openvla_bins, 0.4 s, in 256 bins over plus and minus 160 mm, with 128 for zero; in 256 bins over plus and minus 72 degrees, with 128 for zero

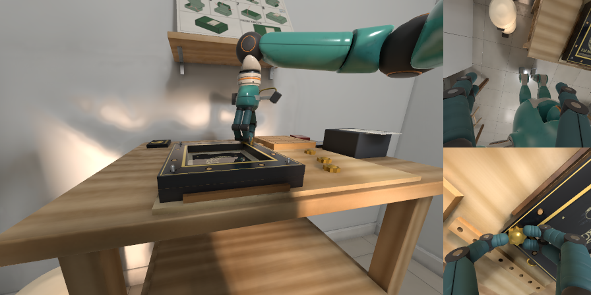R 71 -18 422, 0 98 22, -46 19 -87, 20, tips 0 -21 129, 12 16 131, -12 15 130. L -278 -159 50, 0 97 22, 93 -8 36, 126, tips 0 75 145, 12 -74 147, -12 -74 147. Base. Camera 926, 0 -97 -22

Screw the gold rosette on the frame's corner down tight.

128 128 129 128 213 147 10 128 128 128 128 127 128 128 128 128 128 128 128 128 128 128 255 128 128 128 128 128 128 128 128 128 128 128 128
